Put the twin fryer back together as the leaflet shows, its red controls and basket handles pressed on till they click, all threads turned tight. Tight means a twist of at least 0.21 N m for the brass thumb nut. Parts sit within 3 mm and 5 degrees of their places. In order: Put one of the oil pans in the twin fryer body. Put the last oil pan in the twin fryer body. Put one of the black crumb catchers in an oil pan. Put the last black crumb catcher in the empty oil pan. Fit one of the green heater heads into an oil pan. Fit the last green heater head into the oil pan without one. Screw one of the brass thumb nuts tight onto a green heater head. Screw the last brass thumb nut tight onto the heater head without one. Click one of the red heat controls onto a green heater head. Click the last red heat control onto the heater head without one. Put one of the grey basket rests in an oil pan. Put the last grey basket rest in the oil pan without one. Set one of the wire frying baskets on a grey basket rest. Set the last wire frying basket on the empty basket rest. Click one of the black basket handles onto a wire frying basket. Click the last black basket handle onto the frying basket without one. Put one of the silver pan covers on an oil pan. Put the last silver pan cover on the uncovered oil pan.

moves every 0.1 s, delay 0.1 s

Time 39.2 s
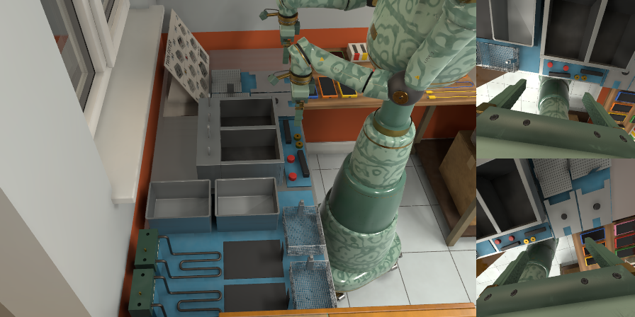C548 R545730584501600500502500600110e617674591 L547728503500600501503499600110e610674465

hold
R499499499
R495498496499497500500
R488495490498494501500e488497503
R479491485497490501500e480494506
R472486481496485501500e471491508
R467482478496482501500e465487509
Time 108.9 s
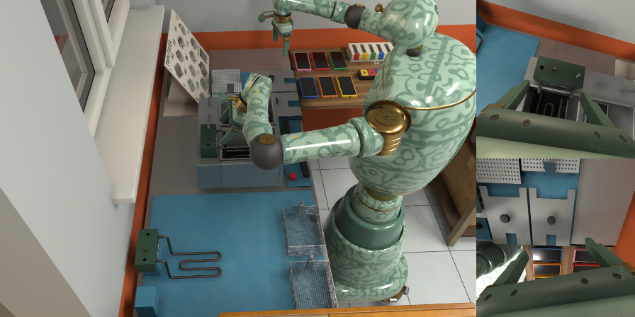C548 R546761640501600500470501595110e616715624 L487751504446584499496499600107e521700432

L482498455500500496500
L481499452500500497500
L483500454500500497500
L486501463500500497500
L489501474
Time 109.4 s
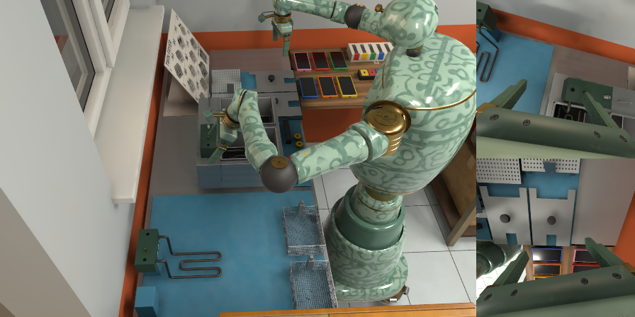C548 R546761640501600500470501595110e616715624 L479750482450587499496499600108e528701413

L492502480500500499500
L492503479499500499500
L489506471500500498500
L485508463500500497500
L482510455500500497500
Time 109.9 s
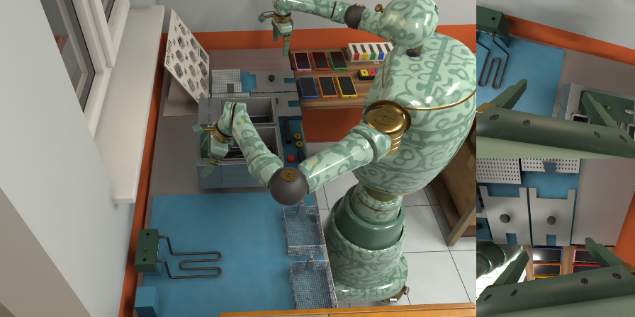C548 R546761640501600500470501595110e616715624 L473752469453588499496499600108e533701405

L481512452500500496500
L480512450500500496500
L480512449500500496500
L480512449500500497500
L480512449500500497500e505497494
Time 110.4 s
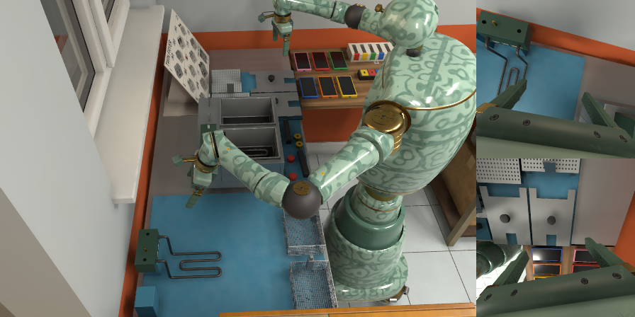C548 R546761640501600500470501595110e616715624 L463758444460592500497499600108e540703397

L481512450500500497500e503499497
L480511450500500497500e499502501
L482512452499500496500
L483511457499500497500
L487508467499500498500
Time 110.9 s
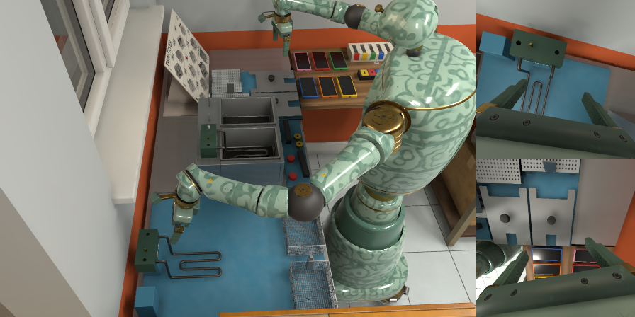C548 R546761640501600500470501595110e616716624 L453765418466594500496499600108e540703396

L491505476
L495503487500500499500
hold
hold
hold
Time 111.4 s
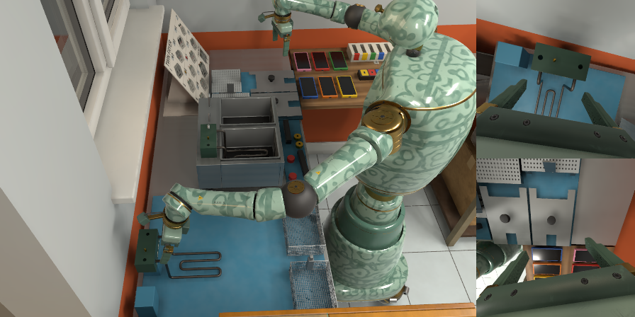C548 R546761640501600500470501595110e616716624 L448768407469595500497499600108e537705400

hold
hold
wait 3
L500506501
L500514501499500500500
L501522501
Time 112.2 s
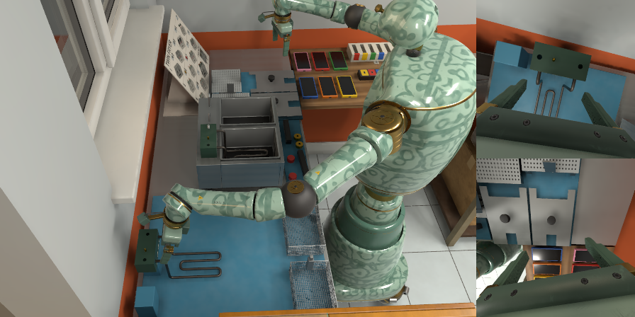C548 R546761640501600500470501595110e616716624 L448770408469595500497499600108e537705400

L501526499
L501527499
L500524500
L500518500
L500512500
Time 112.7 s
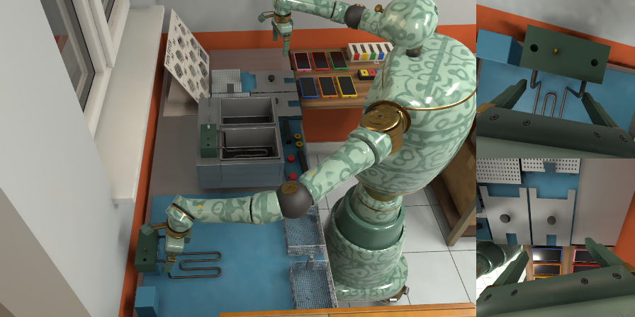C548 R546761640501600500470501595110e616716624 L448783408469595499496500600108e536710403

L501506500
hold
hold
L500499500500500499460
L500499500500500499460
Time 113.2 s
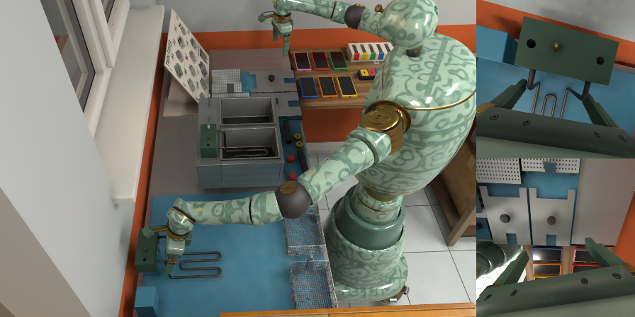C548 R546761640501600500470501595110e616716624 L448785408469595499496500600108e535712404

L500499500500500500460
L501500500500500501490
L501498500500500500490
L501492500500500500490
L500484500
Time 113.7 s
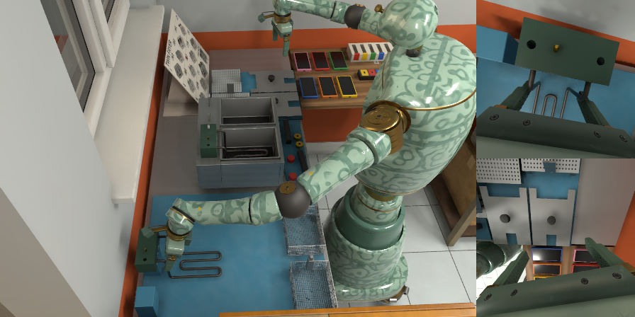C548 R546761640501600500470501595110e616716624 L449785408470595499496500600088e535712404

L500479500
L501478500
L501485500
L500493500
hold
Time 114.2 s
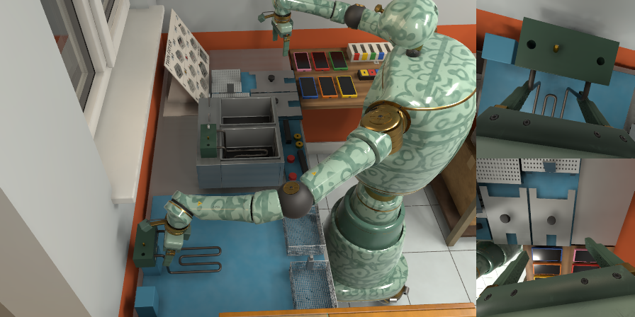C548 R546761640501600500470501595110e616716624 L449777408470595499497500600088e536709402

hold
L502493507
L505488515
L508481525
L511476534
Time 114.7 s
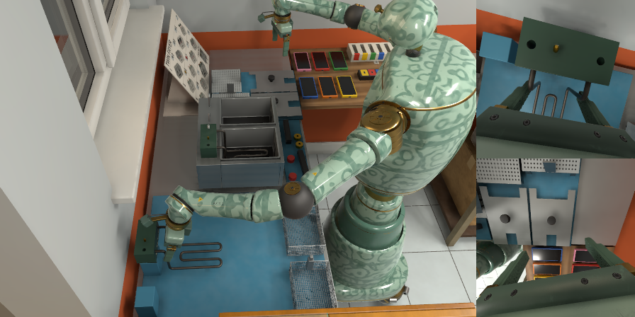C548 R546761640501600500470501595110e616716624 L450775412470595499496500600088e536708401

L513471541e501487496
L513469545501500501500
L514468547
L515469547
L514468548
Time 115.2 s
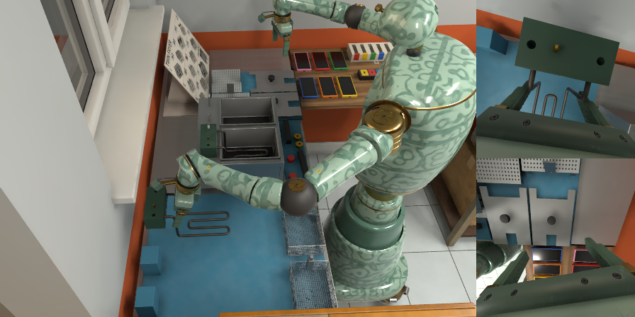C548 R546761640501600500470501595110e616715624 L456761433469595499496500600088e537703399

L514468548
L514468548
L514468548
L514468548e488486519
L515468548
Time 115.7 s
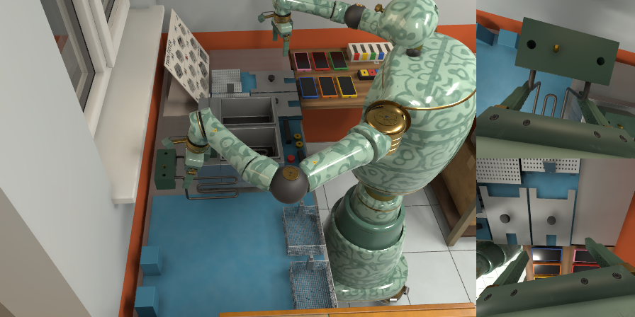C548 R546761640501600500470501595110e616715624 L463746457469595499496500600088e532699406

L515469548
L515472549
L516478551
L516484553
L516489554
